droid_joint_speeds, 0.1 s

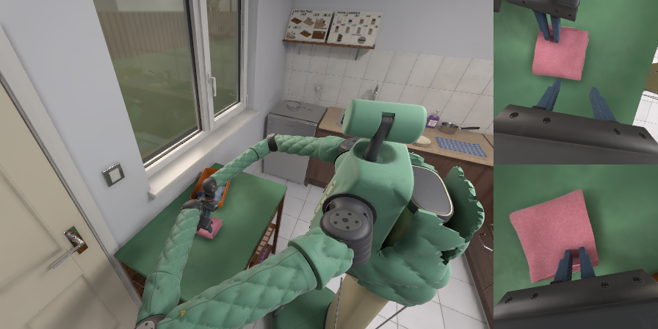R joints 69 29 -92 98 76 -62 -21, 736 47 829, 0 33 -94, 100 -1 0, 14. L joints 76 54 -95 118 83 -63 -27, 655 160 917, 0 -33 -94, -100 0 0, 56. Torso joints 751. Base. Camera 178 721 1824, 34 -74 -58, -90 -43 2

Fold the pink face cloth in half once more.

[0.00, 0.02, 0.00, 0.06, -0.02, -0.01, 0.04, 0.87, 0.00, 0.00, 0.00, 0.00, 0.00, 0.00, 0.00, 0.49, 0.000, 0.000, 0.000, 0.00]
